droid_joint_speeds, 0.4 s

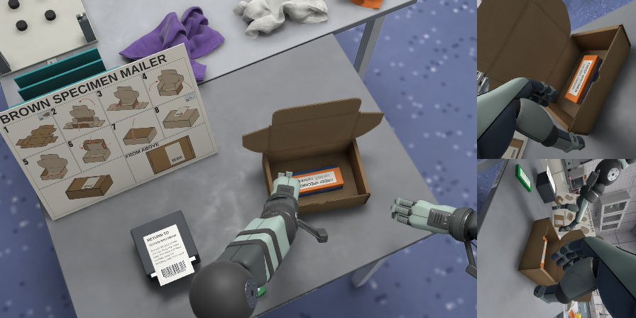R joints 142 58 12 131 -3 9 -112, 460 -190 137, 46 3 -89, 37 90 22, 46, tips 13 10 105, 18 68 105, 3 69 105, -10 69 102. L joints 127 5 29 101 15 8 -21, 556 42 109, 2 -1 -100, -91 41 -2, 72, tips 12 3 104, 18 -82 106, 3 -82 105, -10 -81 102. Torso joints 695. Base. Camera 179 221 1287, 39 -8 -92, -23 -97 -2

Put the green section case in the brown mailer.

[0.00, 0.00, 0.00, 0.00, 0.00, 0.00, 0.00, 0.43, 0.000, 0.000, 0.000, 0.000, 0.000, 0.000, 0.000, 0.000, 0.000, 0.000, 0.000, 0.000, 0.17, 0.49, -0.35, 0.48, -0.61, -0.04, -1.03, 0.10, 0.000, 0.000, 0.000, 0.000, 0.000, 0.000, 0.000, 0.000, 0.000, 0.000, 0.000, 0.000, 0.000, 0.000, 0.000, 0.000]
